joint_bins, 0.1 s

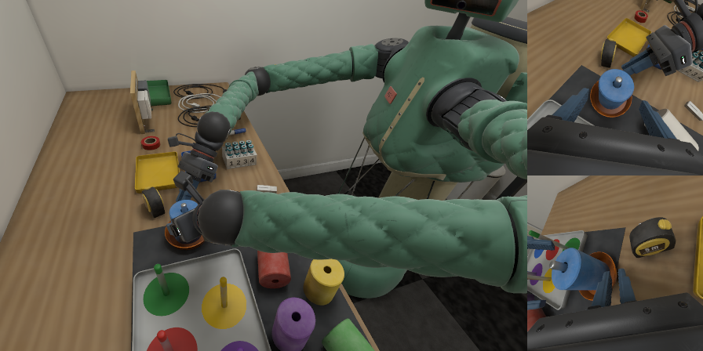R joints 76 11 -78 86 -122 55 50, 872 278 56, 43 58 -69, 54 -78 -32, 13. L joints -53 120 40 99 -36 37 -56, 837 385 110, 35 -61 -71, -87 -50 1, 90. Torso joints 520. Camera 773 789 592, -16 -73 -66, -99 15 8

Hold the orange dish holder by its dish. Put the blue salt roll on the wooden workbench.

127 125 127 123 128 126 126 31 127 133 125 127 134 123 124 209 128
